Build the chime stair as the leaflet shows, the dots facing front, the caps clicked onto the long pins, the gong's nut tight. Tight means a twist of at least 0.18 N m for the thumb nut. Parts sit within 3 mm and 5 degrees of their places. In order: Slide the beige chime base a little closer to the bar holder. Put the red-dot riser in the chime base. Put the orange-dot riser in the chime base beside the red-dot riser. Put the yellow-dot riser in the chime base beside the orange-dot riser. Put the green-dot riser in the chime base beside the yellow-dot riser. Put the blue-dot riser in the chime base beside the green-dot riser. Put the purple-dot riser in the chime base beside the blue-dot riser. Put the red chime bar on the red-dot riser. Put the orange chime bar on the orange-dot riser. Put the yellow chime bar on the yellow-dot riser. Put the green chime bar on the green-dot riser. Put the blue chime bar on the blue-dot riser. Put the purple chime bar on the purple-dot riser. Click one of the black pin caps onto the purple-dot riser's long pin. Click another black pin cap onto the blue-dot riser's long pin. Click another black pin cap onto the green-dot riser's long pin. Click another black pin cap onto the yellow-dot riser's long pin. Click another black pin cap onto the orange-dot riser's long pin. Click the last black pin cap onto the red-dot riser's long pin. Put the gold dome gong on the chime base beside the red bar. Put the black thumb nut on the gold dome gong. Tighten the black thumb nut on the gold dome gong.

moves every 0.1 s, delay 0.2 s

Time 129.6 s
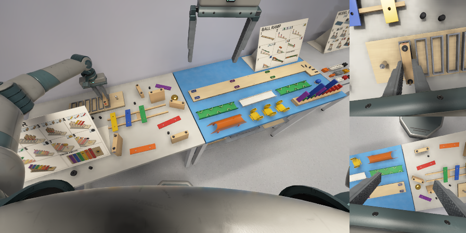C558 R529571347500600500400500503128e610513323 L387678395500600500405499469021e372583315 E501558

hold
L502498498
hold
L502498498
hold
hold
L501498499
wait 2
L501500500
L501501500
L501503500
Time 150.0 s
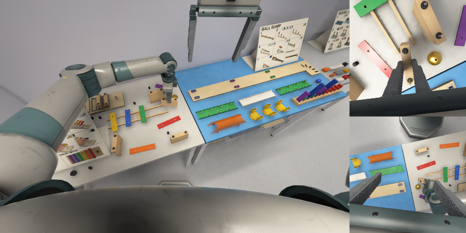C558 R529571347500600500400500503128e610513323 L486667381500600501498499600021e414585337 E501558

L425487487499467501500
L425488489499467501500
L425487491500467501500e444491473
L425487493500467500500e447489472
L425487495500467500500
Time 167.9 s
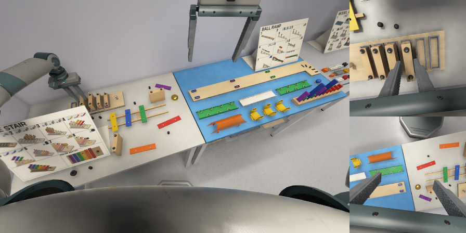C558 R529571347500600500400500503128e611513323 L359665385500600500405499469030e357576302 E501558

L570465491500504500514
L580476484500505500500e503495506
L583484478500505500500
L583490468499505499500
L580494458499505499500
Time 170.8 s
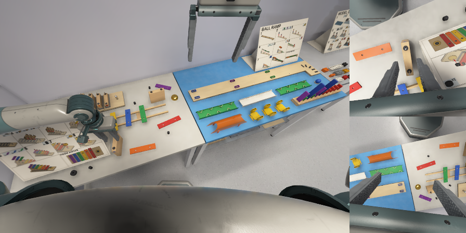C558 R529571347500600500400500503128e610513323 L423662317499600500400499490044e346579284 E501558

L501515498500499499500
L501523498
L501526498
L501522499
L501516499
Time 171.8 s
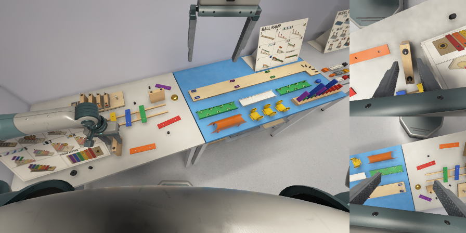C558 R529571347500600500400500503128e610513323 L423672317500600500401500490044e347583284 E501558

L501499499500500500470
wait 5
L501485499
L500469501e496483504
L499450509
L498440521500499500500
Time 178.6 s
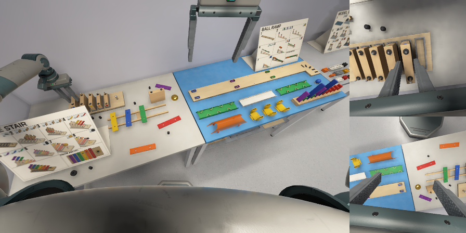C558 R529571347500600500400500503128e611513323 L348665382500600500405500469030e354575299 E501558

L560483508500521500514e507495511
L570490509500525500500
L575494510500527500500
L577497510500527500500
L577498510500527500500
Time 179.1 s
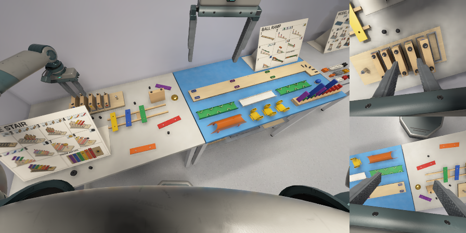C558 R529571347500600500400500503128e611513323 L368658385499600500400499494044e356574303 E501558

L577499510500527500500
L578499510500527500500e530506530
L577499509500527500500e533505532
L577498509500527500500e536504533
L577498510500527499500e539505533
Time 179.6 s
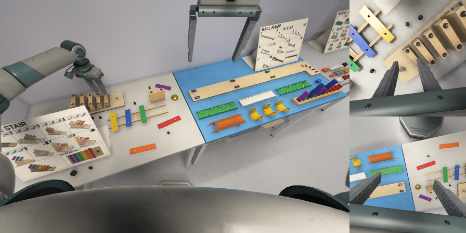C558 R529571347500600500400500503128e610513323 L398658389499600500405499531044e366576313 E501558

L577499510500528499500
L577499510500528500500
L577499510500527500500
L577498510500527500500
L577499510500527500500
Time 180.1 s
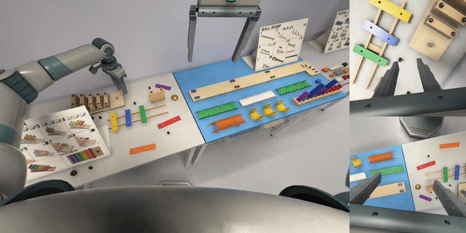C558 R529571347500600500400500503128e610513323 L429658393499600500423500564044e382578325 E501558

L575499509500527500500e556501528
L573499509501526500500e557500526
L563499508501522500500e552498522
L552498506501518499500
L537499504500513499500
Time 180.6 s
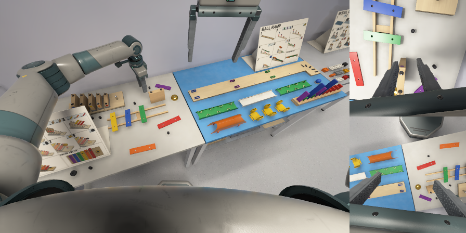C558 R529571347500600500400500503128e610513323 L458658397499600500452500588044e403579336 E501558

L524499502500509499500
L513499501
hold
hold
hold
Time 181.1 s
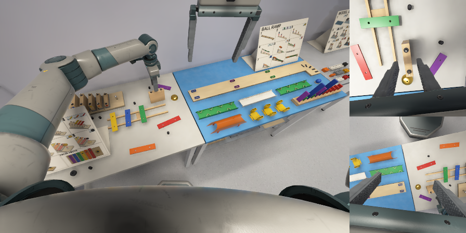C558 R529571347500600500400500503128e610513323 L471658399500600500466500594044e411579339 E501558

hold
hold
L499499499
L498500498
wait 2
L499499499
hold
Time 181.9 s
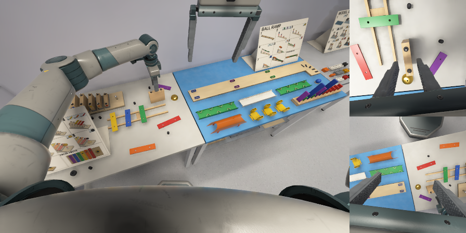C558 R529571347500600500400500503128e610513323 L471658399500600500466500594044e411579339 E501558

hold
L500500499
L500507499
L501515499
L501523498500501501500
L501526498
L501522499
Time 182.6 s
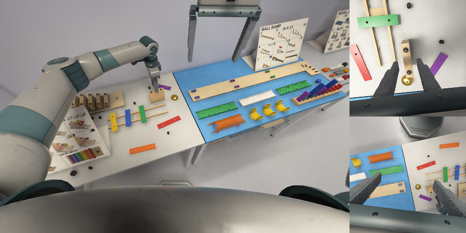C558 R529571347500600500400500503128e610513323 L471662399500600500466500594044e412581338 E501558

L500515499
L500508499
hold
hold
L500499499501500500460
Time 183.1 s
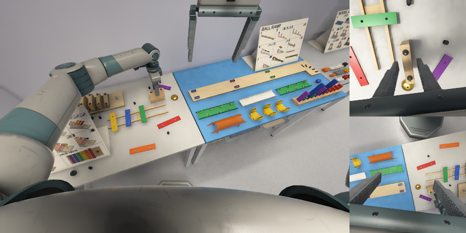C558 R529571347500600500400500503128e610513323 L471669399499600500467500594044e414584338 E501558

L500499499501500500460
L499499499500500500470
hold
hold
hold
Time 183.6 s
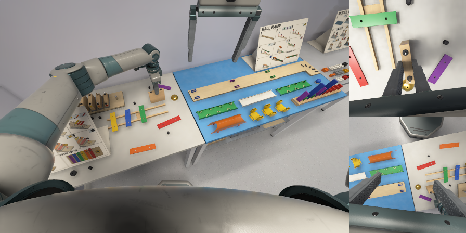C558 R529571347500600500400500503128e610513323 L471669399499600500467500594021e414584338 E501558

L495488498500498500500
L487477496500495500500
L470468494501490499500
L452466490500484499500e455482491
L436469488500479500500
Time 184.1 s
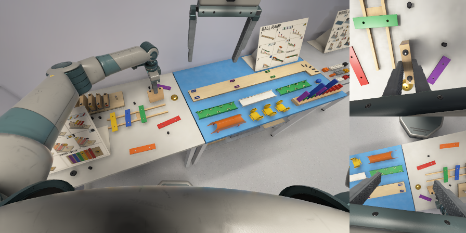C558 R529571347500600500400500503128e610513323 L467664399499600500463499593021e409582337 E501558

L428472487500476500500
L424476486499475500500
L423478486499475500500
L423479486499475500500
L423479486500475500500
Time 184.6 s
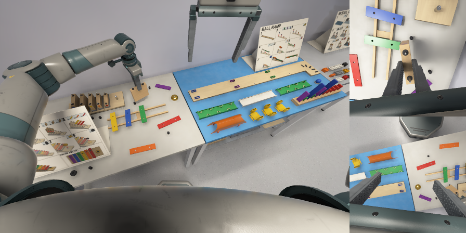C558 R529571347500600500400500503128e610513323 L440653395500600500436499577021e386576329 E501558

L423479486500474500500e455485470
L423479486500474500500
L422479486500474500500
L423479486500474500500
L423479486500474501500
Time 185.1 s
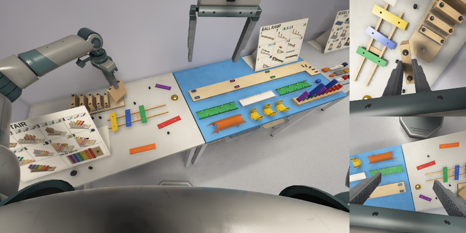C558 R529571347500600500400500503128e610513323 L409646390500600500413500549021e367571316 E501558

L423479486500474501500
L423479486500475501500
L423479486500475500500e478486476
L424479486500475500500e481486478
L424479486500474501500e484486480
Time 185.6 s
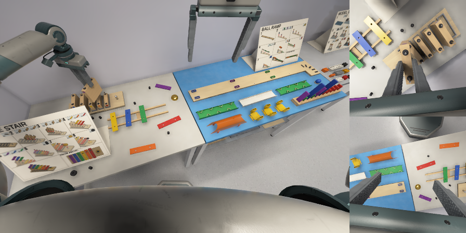C558 R529571347500600500400500503128e611513323 L378638385500600500401500516021e354566303 E501558

L423484485500474501500e487490483
L424492486500474501500e491495487
L432508487500477501500e495501492
L445525489500481501500e500509498
L463544492500488501500e504515503
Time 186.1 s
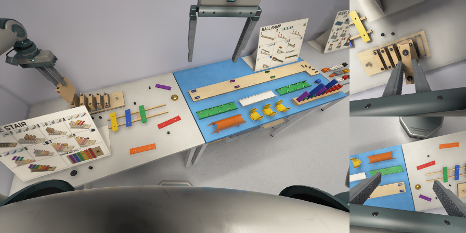C558 R529571347500600500400500503128e611513323 L348634381500600500402500480021e349562295 E501558

L479557495500493501500
L492559497
L498551498
L500535498
L501522498
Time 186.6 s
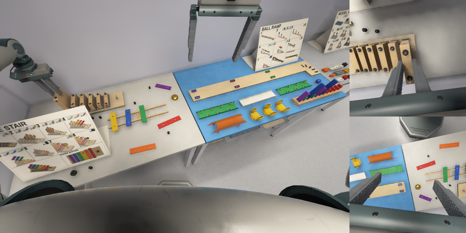C558 R529571347500600500400500503128e611513323 L338654379500600499405500469021e351569296 E501558

hold
hold
hold
hold
hold
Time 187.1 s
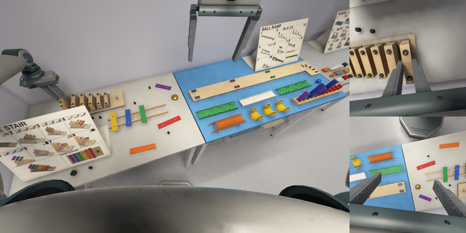C558 R529571347500600500400500503128e611513323 L338660379499600499405499470021e352572297 E501558

hold
hold
L502497499
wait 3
L502498499
L502499499
L502501499
L501503499
L501504499
L501505499
L501505499
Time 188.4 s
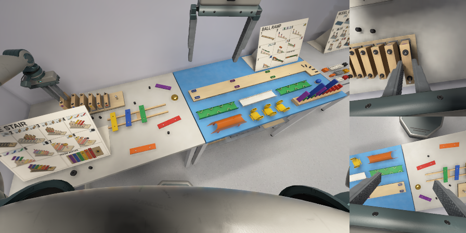C558 R529571347500600500400500503128e611513323 L338661379499600499405499470021e352573297 E501558

L501506498
L501505498
L502503499
L502501499
hold
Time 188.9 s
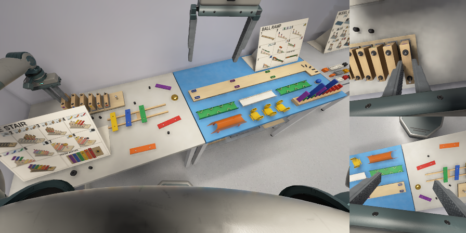C558 R529571347500600500400500503128e611513323 L338664379499600499405499469021e353574298 E501558

hold
hold
L501499499501500500514
L501499499501500500509
hold
hold
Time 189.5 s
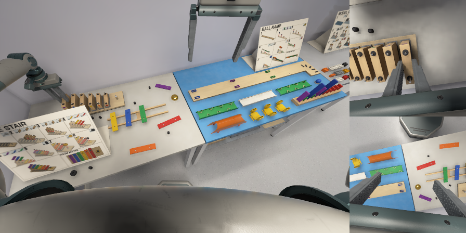C558 R529571347500600500400500503128e611513323 L338664379499600500405499470035e353574298 E501558

L501493498
L502480498
L508468498500501500500
L522462496500505500500
L540466493500510500500
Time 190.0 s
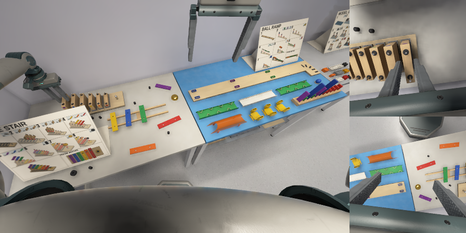C558 R529571347500600500400500503128e611513323 L338660379499600500405499470030e351572296 E501558

L559477490499515500500e494490493
L572488489499519500522e498495498
L580498488499521499500e502501503
L583505487500522499500e505506507
L584509486500522499500e508508511
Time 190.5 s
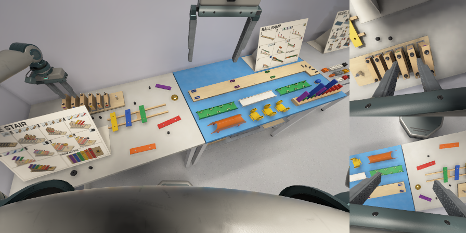C558 R529571347500600500400500503128e611513323 L360652376499600500401499489052e348569293 E501558

L585509486500523499500
L585509486499523499500
L585509487499522499500
L584510487499522499500
L584510487500522500500
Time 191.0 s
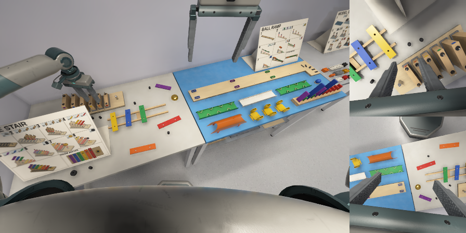C558 R529571347500600500400500503128e611513323 L393656371499600500402499520052e352573298 E501558

L584510487500522500500
L584510487500522500500e534516534
L584509487500522499500
L584509487500522499500
L584509487500522499500
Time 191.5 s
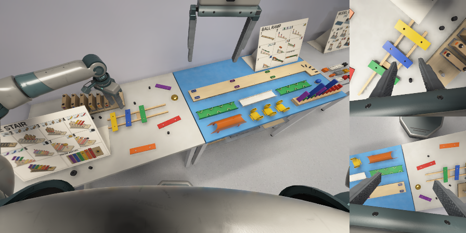C558 R529571347500600500400500503128e610513323 L426661366499600500413499549052e364579310 E501558

L584510487500522500500
L583510487500522500500e556516536
L583510487500522500500
L583512488500522500500
L581517488500521499500
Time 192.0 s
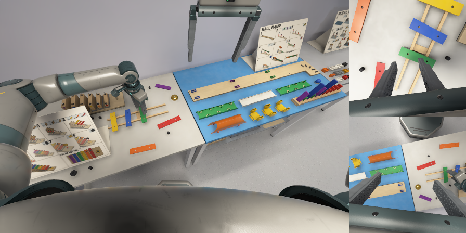C558 R529571347500600500400500503128e610513323 L459665361499600500431499573052e384586324 E501558

L576525488500520499500
L565532489500517499500
L547535492501513500500
L529534494501508500500
L515526497e517512500
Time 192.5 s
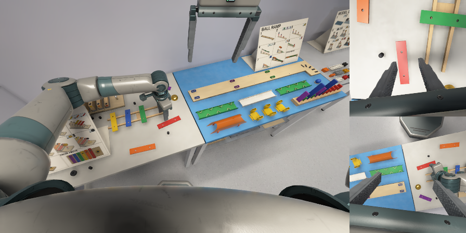C558 R529571347500600500400500503128e610513323 L487675357499600500452500588052e407595331 E501558

L506517498
hold
hold
hold
hold
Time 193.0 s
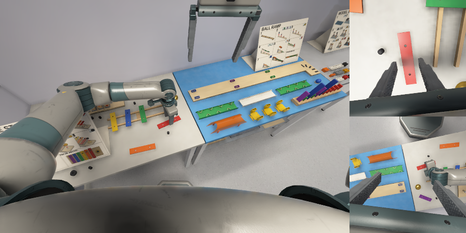C558 R529571347500600500400500503128e610513323 L491682356499600500455499590052e412598331 E501558

hold
hold
hold
L498500499
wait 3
L500504499500501499500
L501510499
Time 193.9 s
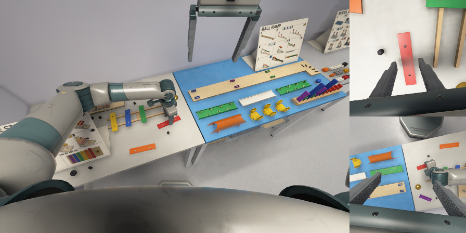C558 R529571347500600500400500503128e610513323 L491683356499600501455499590052e411598331 E501558

L501515499
L501517499
L500513499
L500509500500500500500
hold
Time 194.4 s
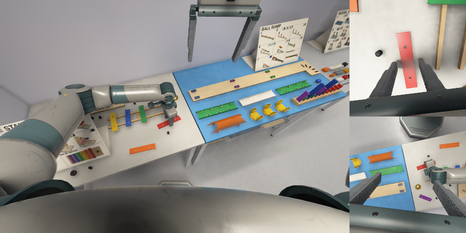C558 R529571347500600500400500503128e610513323 L491688356500600500456500590052e412601330 E501558

L500502499
hold
hold
hold
L499499499500500500478
hold
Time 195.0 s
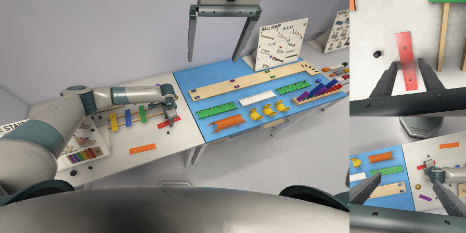C558 R529571347500600500400500503128e610513323 L491690356500600500456500590052e413602329 E501558

hold
hold
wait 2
L496489501500498500500
L489480503500495500500
L473473509500489500500
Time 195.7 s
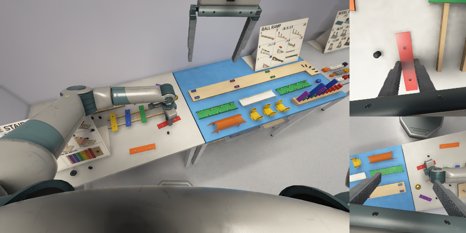C558 R529571347500600500400500503128e610513323 L491689356500600500456500590032e412601329 E501558

L457474514500484500500
L443477520500478500500
L436482522500475500500e455484488
L432485524500473500500e455484486
L431488524500473500500
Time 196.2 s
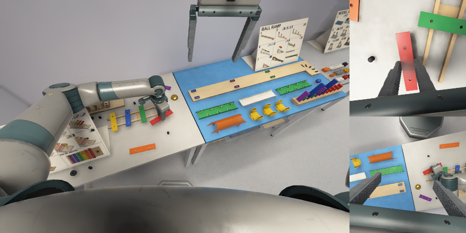C558 R529571347500600500400500503128e610513323 L475680363500600500437500578032e399596327 E501558

L431489524500473500500
L430489524500473501500
L430489524500473501500
L430489524500473501500
L430489524500473500500e473487486
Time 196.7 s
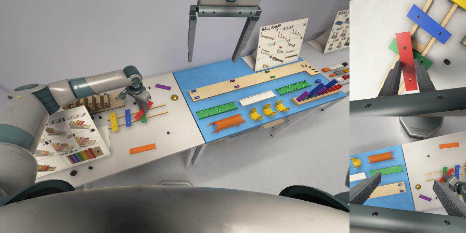C558 R529571347500600500400500503128e610513323 L447676373500600500413500549032e382591320 E501558

L431489524500472500500e476486488
L431489524500472501500
L431489524501473501500
L431489524501473501500
L431489524501473501500
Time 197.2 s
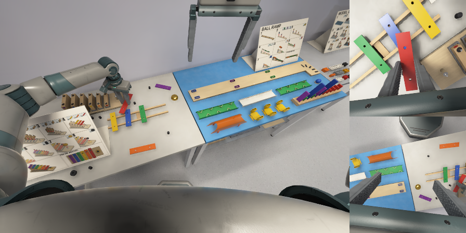C558 R529571347500600500400500503128e610513323 L420672383500600499401500513032e372585315 E501558

L434491523500474500500
L438495521500475501500
L449500517501479501500
L461504513501484501500
L475506508501490501500e506500506
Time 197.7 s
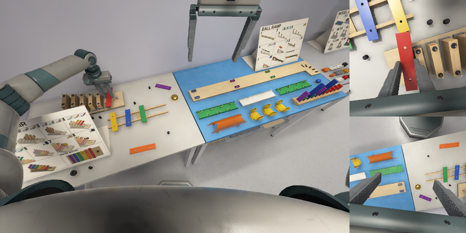C558 R529571347500600500400500503128e610513323 L394670393500600499403500478032e369583313 E501558

L487506504
L495504501
L499501500
hold
hold
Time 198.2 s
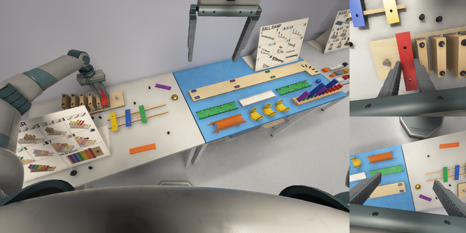C558 R529571347500600500400500503128e610513323 L387672395499600500405499469032e370583314 E501558

hold
hold
hold
L502498499
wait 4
L502500498
L502501498
L501503498
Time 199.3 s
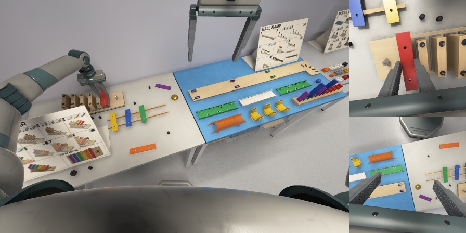C558 R529571347500600500400500503128e610513323 L387672395499600500405499469032e370583314 E501558

L501504499
L501506499
L501506499
L501506499
L501506499
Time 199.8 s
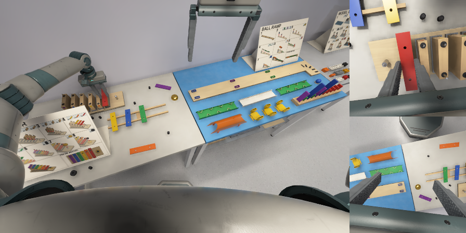C558 R529571347500600500400500503128e610513323 L388675395499600500405499469032e371585314 E501558

L501506499
L501505499
L501503499
hold
hold
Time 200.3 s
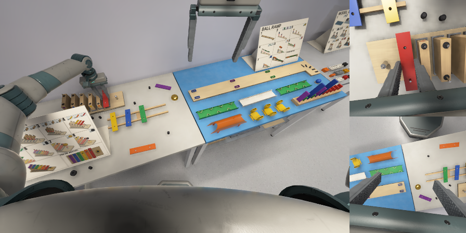C558 R529571347500600500400500503128e610513323 L388678395499600500405499469032e372586315 E501558

hold
L501499499500500500504
hold
L501497498
L502487498
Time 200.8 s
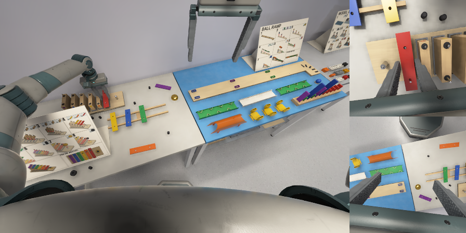C558 R529571347500600500400500503128e610513323 L388678395499600500405499469036e372586315 E501558

L507477497500502500500
L522473494500508500500
L540477489500515500500
L557485482500522500500
L567492476500527500516e505500504
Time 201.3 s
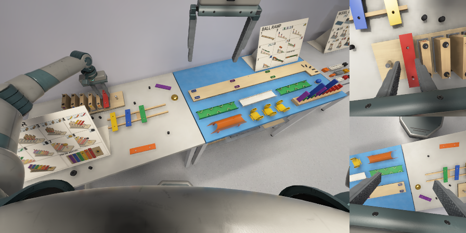C558 R529571347500600500400500503128e611513323 L393671394499600500403499476036e370584314 E501558

L571499471500530500500e507503505
L571502466499531499500e509505506
L568505461499532499500e510509505
L565505456499533499500e509510503
L560506451500534500500e507509502
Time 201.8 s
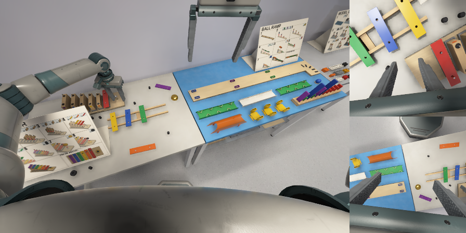C558 R529571347500600500400500503128e610513323 L420671383499600500401499516052e371585315 E501558

L556506447500534500500
L550506442499534500500
L545506438499534499500
L540506433499534499500
L535506430499534499500
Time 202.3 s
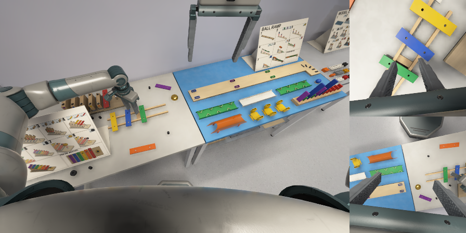C558 R529571347500600500400500503128e610513323 L441673362499600501419499559052e373588314 E501558

L529506427499533500500e500508495
L524507425499532500500
L518508425499531500500
L514510428499529500500
L509512438499524499500
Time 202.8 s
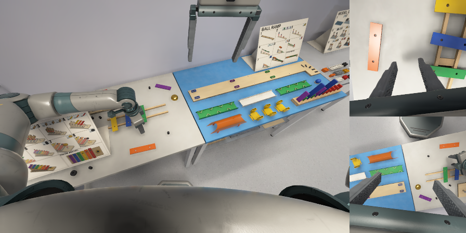C558 R529571347500600500400500503128e610513323 L452677333499600501454499589052e373593312 E501558

L506514450499518499500
L503513467500511500500
L502511481500507500500
L501506491
hold
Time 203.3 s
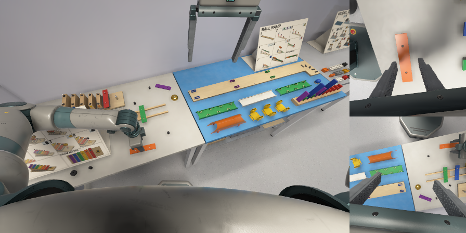C558 R529571347500600500400500503128e610513323 L455682315500600501477499597052e372598308 E501558

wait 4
L500500499
hold
L499500499
hold
hold
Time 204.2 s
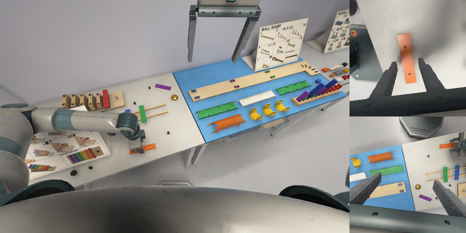C558 R529571347500600500400500503128e610513323 L455683314500600501478499598052e372598308 E501558

hold
L501505499
L502510499499499500500
L502515499
L501517499
L501514499
